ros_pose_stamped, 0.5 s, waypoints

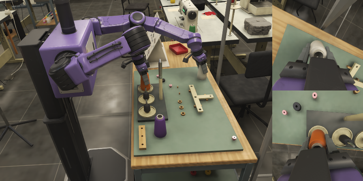R 375 110 892, 20 5 -98, 23 -97 0, 51. L 730 205 876, 33 8 -94, 24 -97 0, 50. Base. Camera 343 -995 1589, -2 82 -57, 100 -3 -8
right_pose: {position: {x: 0.3752, y: 0.1105, z: 0.8924}, orientation: {x: -0.988, y: -0.117, z: -0.103, w: 0.013}}
right_gripper: {position: 0.0506}
left_pose: {position: {x: 0.7297, y: 0.2045, z: 0.8757}, orientation: {x: -0.978, y: -0.117, z: -0.173, w: 0.020}}
left_gripper: {position: 0.0503}
base: {forward: 0.0000, left: 0.0000, turn_left: 0.000}

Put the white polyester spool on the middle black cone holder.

right_pose: {position: {x: 0.3756, y: 0.1099, z: 0.8927}, orientation: {x: -0.988, y: -0.117, z: -0.102, w: 0.014}}
right_gripper: {position: 0.0656}
left_pose: {position: {x: 0.7296, y: 0.2045, z: 0.8760}, orientation: {x: -0.978, y: -0.117, z: -0.173, w: 0.019}}
left_gripper: {position: 0.0404}
base: {forward: -0.0001, left: 0.0000, turn_left: 0.000}
